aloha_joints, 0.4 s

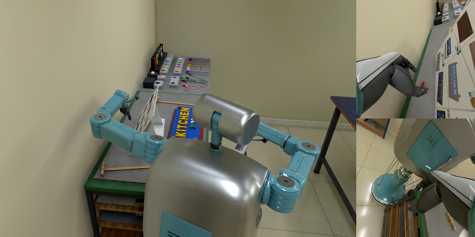R joints 94 13 -86 86 121 -95 -94, 384 -20 946, 0 0 -100, -98 21 0, 21, tips 15 21 124, 15 72 125, 6 43 74. L joints 84 89 -74 74 69 -56 59, 486 698 982, 25 -14 -96, -47 -88 0, 34, tips 15 -13 124, 15 -81 126, 6 -43 74. Torso joints 265. Base. Camera -667 -242 1820, 77 40 -50, 47 -88 2
[1.462, 1.550, -1.285, 1.296, 1.210, -0.970, 1.034, 0.36, 0.015, -0.013, 0.124, 0.015, -0.081, 0.126, 0.006, -0.043, 0.074, 1.633, 0.232, -1.506, 1.497, 2.112, -1.662, -1.632, 0.22, 0.015, 0.021, 0.124, 0.015, 0.072, 0.125, 0.006, 0.043, 0.074, 0.265, 0.000, 0.000, 0.000]

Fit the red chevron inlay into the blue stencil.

[1.299, 1.466, -1.375, 1.129, 1.197, -0.722, 1.213, 0.36, 0.015, -0.013, 0.124, 0.015, -0.082, 0.126, 0.006, -0.043, 0.074, 1.633, 0.233, -1.506, 1.498, 2.112, -1.662, -1.632, 0.22, 0.015, 0.021, 0.124, 0.015, 0.072, 0.125, 0.006, 0.043, 0.074, 0.265, 0.000, 0.000, 0.000]
